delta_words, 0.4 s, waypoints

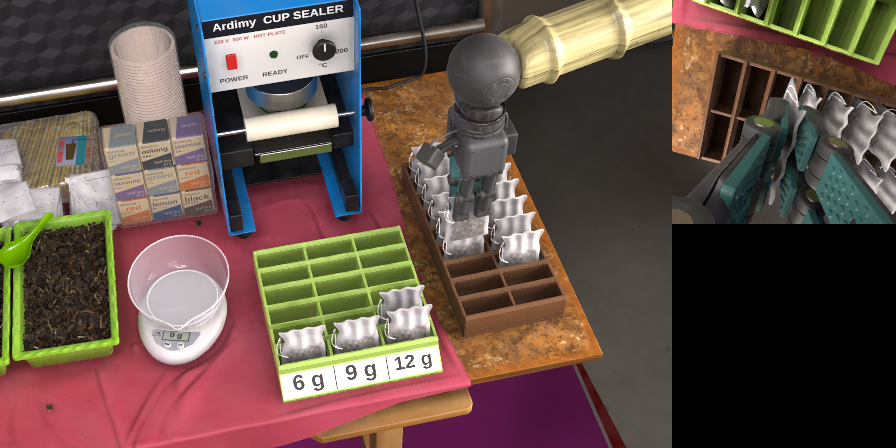R 155 1098 1018, 0 100 0, -24 -1 97, 7. Base. Camera 1274, -2 74 67, 100 2 0

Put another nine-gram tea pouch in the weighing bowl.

R left 158 up 11 near 15 cw 7 close 1 B500500500
